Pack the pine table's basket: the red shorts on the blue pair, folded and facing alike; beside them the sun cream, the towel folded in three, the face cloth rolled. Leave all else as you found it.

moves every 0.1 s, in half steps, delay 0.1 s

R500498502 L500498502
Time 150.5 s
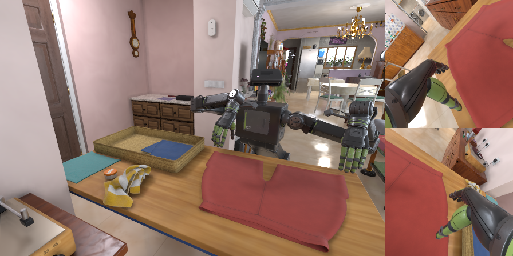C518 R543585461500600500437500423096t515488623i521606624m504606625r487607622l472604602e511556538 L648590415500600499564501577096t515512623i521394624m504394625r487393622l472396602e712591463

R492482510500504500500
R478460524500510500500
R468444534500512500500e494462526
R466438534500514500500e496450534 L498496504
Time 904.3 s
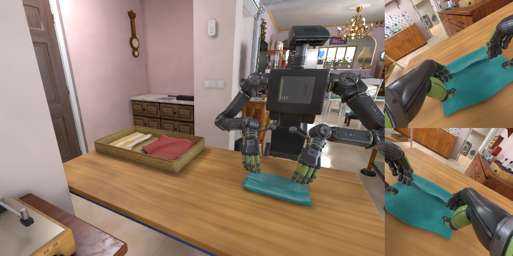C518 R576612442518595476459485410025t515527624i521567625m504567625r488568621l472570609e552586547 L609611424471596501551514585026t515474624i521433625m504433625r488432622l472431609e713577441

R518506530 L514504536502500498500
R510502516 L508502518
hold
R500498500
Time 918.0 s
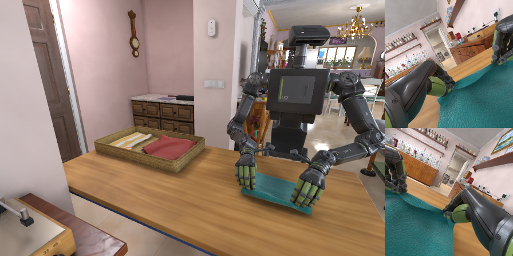C518 R559612407494578437461440430000t515540625i522547625m503550627r487546621l473549609e571595531 L589611388445577468546560565000t516460624i522452625m504449626r488453622l473451610e699582444

R504508506490502506500 L502508508492500506500
R502508506490500506500 L504508506490498506500
R502504506 L504506504494500504500
L502502502498500502500
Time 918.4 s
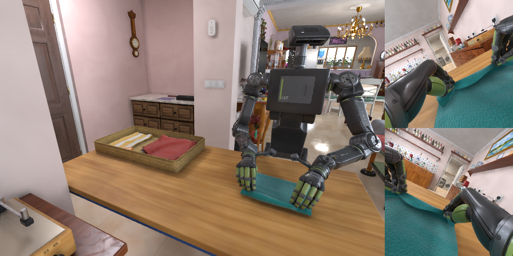C518 R559614408490573432462434435000t515540625i522547625m503550627r487546621l473549609e579598533 L590613388441572464544566560000t516460624i522451625m504449626r488453622l473451610e698587451

hold
hold
hold
R502500504 L504498506
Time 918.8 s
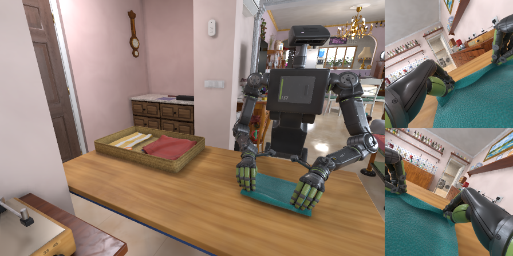C518 R559614408490572431463433435000t515540625i522547625m503550627r487546621l473549609e579598533 L590614388441572463544567560000t516460624i522451625m504449626r488453622l473451610e698588452

R504504506 L506498510
R504506508498500500500 L506500510
R504504508 L506500510
R506504508 L506500512
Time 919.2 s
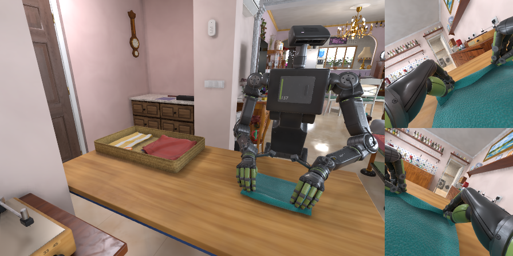C518 R560615409490572431463433436000t515540625i522547625m503550627r487546621l473549609e581599534 L591614390441572463544567560000t516460624i522451625m504449626r488453622l473451610e699589453

R506504508 L508502512498498502500
R506504510 L508504510
R506504510 L506504512
hold
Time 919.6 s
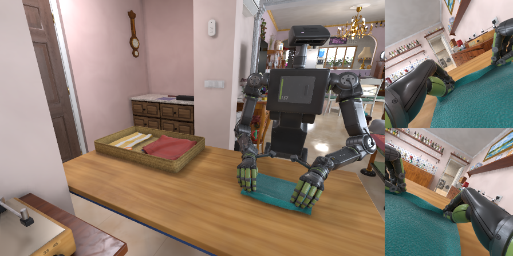C518 R561617411490572431463433436000t515540625i522547625m503550627r487546621l473549609e582599535 L592615392440571462543568560000t516460624i522451625m504449626r488453622l473451610e700591456

L502500504498500500500
R500498502
hold
hold
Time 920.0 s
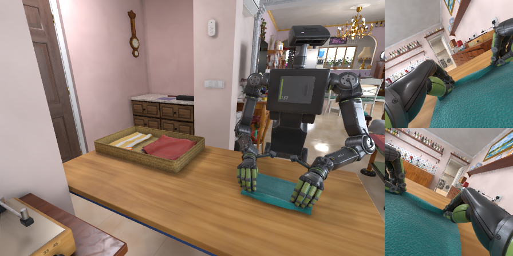C518 R561617411490572431463433436000t515540625i522547625m503550627r487546621l473549609e583600536 L592615392440570461543568559000t516460624i522451625m504449626r488453622l473451610e701592457

R502498504 L502498502
R504500506 L502500504500502500500
R504500506 L504502504
R504498506500498500500 L504502504
R502500506 L502502504
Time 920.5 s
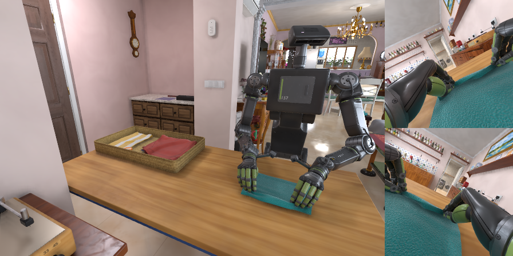C518 R562617412490572431463433436000t515540625i522547625m503550627r487546621l473549609e583600537 L593616393440571462543568559000t516460624i522451625m504449626r488453622l473451610e701592457

L500502504
R502502504 L502504504
L502504504
R502500504 L502502502
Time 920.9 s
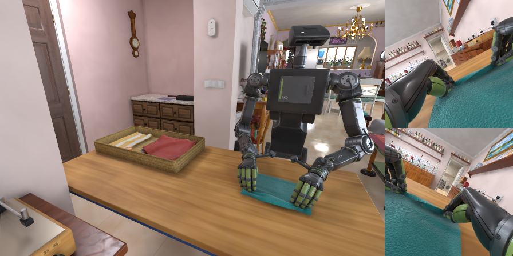C518 R562618413490572431463433436000t515540625i522547625m503550627r487547621l473549609e583600538 L593617393440571462543568559000t516460624i522451625m504449626r488453622l473451610e701592458

hold
L502498502502500500500
hold
hold
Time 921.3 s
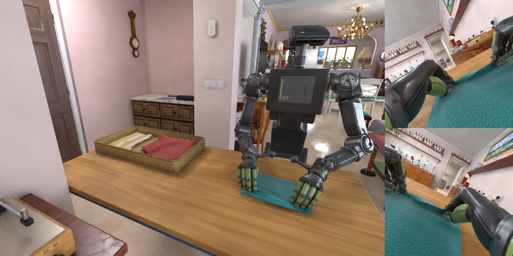C518 R562618413490572431463433436000t515540625i522547625m503550627r487547621l473549609e583600538 L593617394440571463543568559000t516460624i522452625m504449626r488453622l473451610e701592458

R500496500500502500500i499495498
R500494498t501506497i500504501m501501498r500507501l498507502
R502494500t500490499i500516502m501509498r499517502l497518502
R502492502502500498500t500481499i501526501m501520500r499527502l499524501
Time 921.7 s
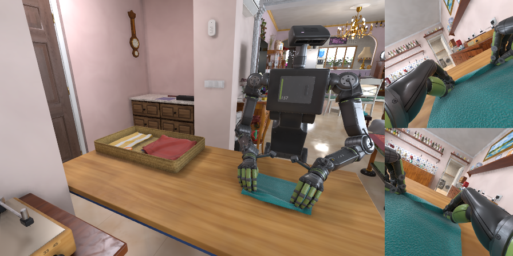C518 R562618413490572431463433436000t515540625i522548625m503551627r487548621l472550609e584600537 L593617394440571463543568559000t516460624i522452625m504449626r488453622l473451610e701592458

R502492502t499477500i500524499m501523500r500518500l501518499
R502492502t500485500i499514499m500515500r501508499
R504494502502500500500t500492500i499505499m500507499r501505499l501506499
R502494502t500494500e484496500
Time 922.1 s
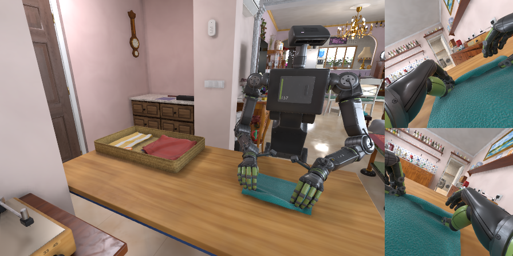C518 R562616413490572432462434435036t515523624i522574625m504573626r487571622l472573610e583600537 L593617393440571463543568559000t516460624i522452625m504449626r488453622l473451610e701592458

R502494500504500498500t500494500e476494496
R500496498508500494500e472492492
R500496496512500494500t500496500 L500498500
R502494496512500494500t499497501
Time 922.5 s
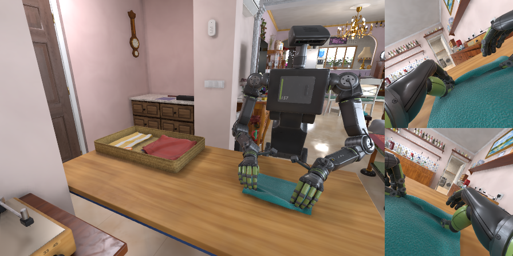C518 R563616413492575435461437433041t515518624i521574625m504575625r487575622l472577609e578599537 L593617393440571463543568559000t516460624i522452625m504449626r488453622l473451610e701592458

R502494498510500494500
R502496496512500494500
R500498492520500488500
R502500490530500482500t500501500
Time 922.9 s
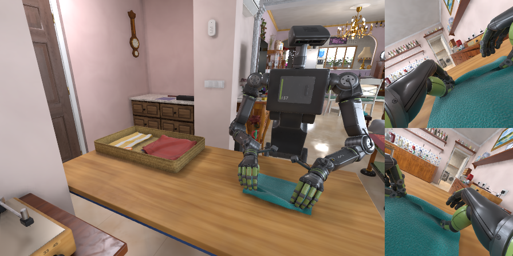C518 R563615412496581441458445428044t515516625i521574625m504575625r487575622l472577609e573596534 L593617393440571463543568559000t516460624i522452625m504449626r488453622l473451610e701592458

R502502488534500482500
R502502486534500482500t501502500
R502504488532500482500t500502500
R504504490530500482500
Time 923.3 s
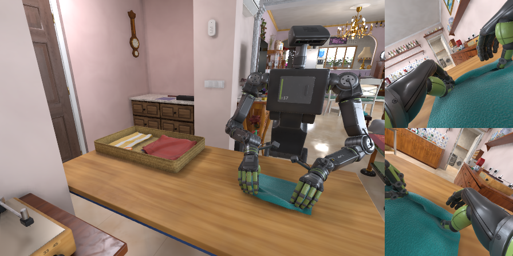C518 R563617410507592462452470418043t515517625i521574625m504575625r487575622l472577609e566590524 L593617393440571463543568559000t516460624i522452625m504449626r488453622l473451610e701592458

R504506492530500482500t500501500
R504504492528500484500
R504500496518500490500
R502498500
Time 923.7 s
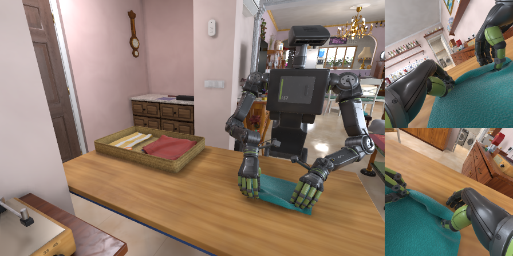C518 R565619408520596483449495414042t515518625i521574625m504575625r487575622l472577609e564584514 L593617393440571463543568559000t516460624i522452625m504449626r488453622l473451610e701592458

R500498502
hold
Rt500506500i500496500m500495500r500495500l500496500
R498498500
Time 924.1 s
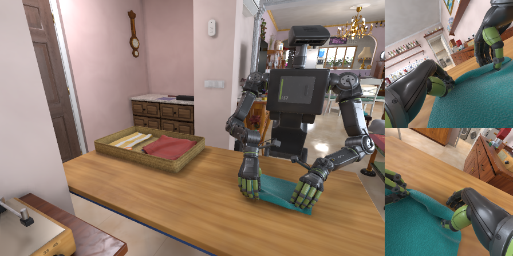C518 R565619408522597486449499414041t515519625i521574625m504575625r487575622l472577609e564583512 L593617393440571463543568559000t516460624i522452625m504449626r488453622l473451610e701592458

R498498498498498502500i500496500m500495500r500495500l501496500
R496498496t500501499i500501500m501500500r500495500l501495500
R496498496498500502500t501506499i500498500m500499500l500494500
R498498494t501512497i500495499m500497499r500497500
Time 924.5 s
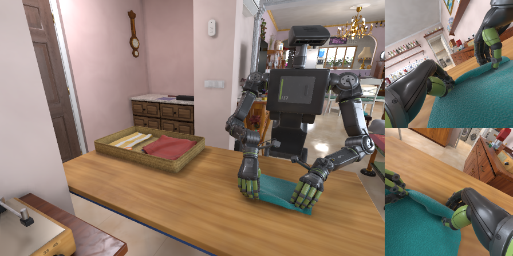C518 R564619407521597485450498413032t515524624i521571625m504571625r488568622l473571609e564583512 L593617393440571463543568559000t516460624i522452625m504449626r488453622l473451610e701592458

R498498494498500502500t501514497i499493499m500496499r500498500
Rt501511497i499494499m500496499r500498500l500499500
R498496500498500500500t500504499i500497500r500498500l500498500
R500496500t500499501r500497500l500497500
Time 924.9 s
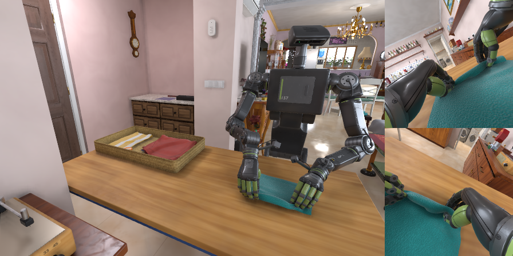C518 R564619406520597484450496413012t516538621i520564624m504566624r488565622l472567609e564583511 L593617393440571463543568559000t516460624i522452625m504449626r488453622l473451610e701592458

Rt499495502i500501501m500499501
Rt499495502r500498500
Rr500498500l501498500
Rt500498501r500498500
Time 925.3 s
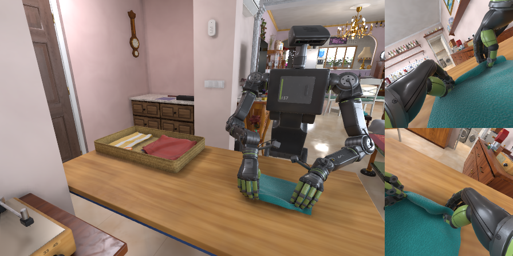C518 R563619406520597484450496413016t515534623i521565625m504565625r488562622l472565609e564583511 L593617393440571463543568559000t516460624i522452625m504449626r488453622l473451610e701592458

Rt500498501r500498500l500498500
R500498502498500502500
R502496504492500506500m500499500
R502496504486500508500l500499500
R502496504484500508500r500499500
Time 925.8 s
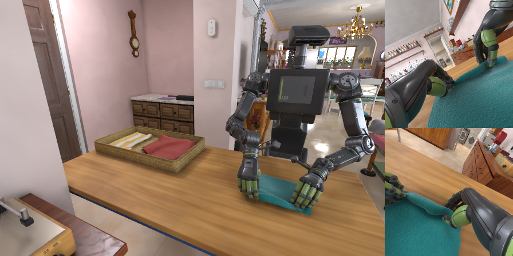C518 R563619406518596481450493414018t515532624i520565625m504565625r488560622l472562609e564584513 L593617393440571463543568559000t516460624i522452625m504449626r488453622l473451610e701592458

R502496504484500508500
R504496506484500508500e500510522
R504494506484500508500
R504496506482500510500
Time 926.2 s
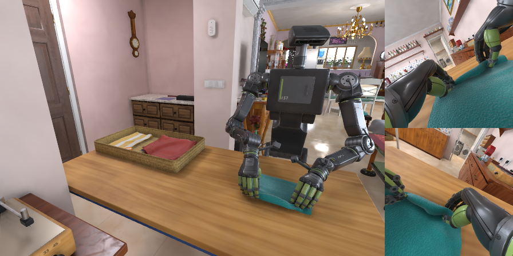C518 R564618406513595470451480415018t515531624i520565625m504564625r488559622l472562609e564587518 L593617393440571463543568559000t516460624i522452625m504449626r488453622l473451610e701592458

R504498506482500510500t500499500
R504496506482500510500
R504496506480500510500
R506498506480500510500
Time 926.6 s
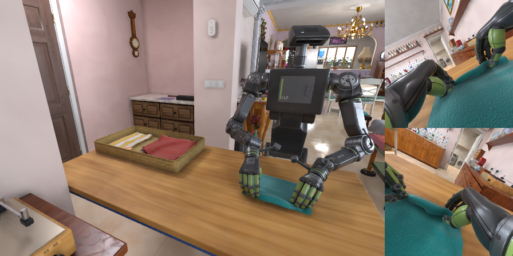C518 R564618407505591458453465419019t515531624i520565625m504564625r488559622l472562609e567590523 L593617393440571463543568559000t516460624i522452625m504449626r488453622l473451610e701592458

R504498506484500510500t500499500r500505500l500505500
R502498504
hold
Rr500502500
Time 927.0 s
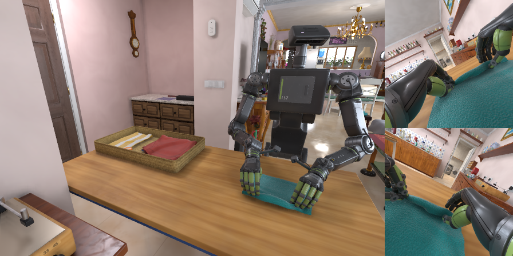C518 R564617407500586448456453423020t515530624i520565625m504564625r488563622l472565609e570593527 L593617393440571463543568559000t516460624i522452625m504449626r488453622l473451610e701592458

hold
Rt500503500i501496500m500497500r500497500l500497500
R502498504
R504498506502500498500t500501500i500501500m499500500r500495500l500495500
Rt500501500i500501500m499500500r500495500l501496500
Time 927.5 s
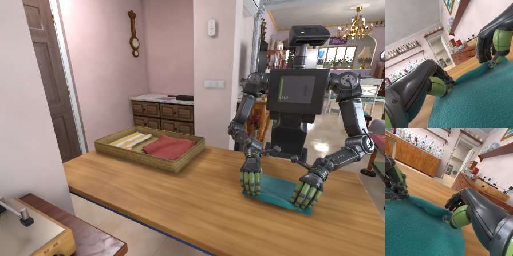C518 R564617407500586448456454423015t515532624i521562625m504562625r488562622l472564609e571593527 L593617393440571463543568559000t516460624i522452625m504449626r488453622l473451610e701592458

R504498504500500500500t500501500l501496500
R504498506496500504500m501499500
R504498506492500504500
R504500506490500504500
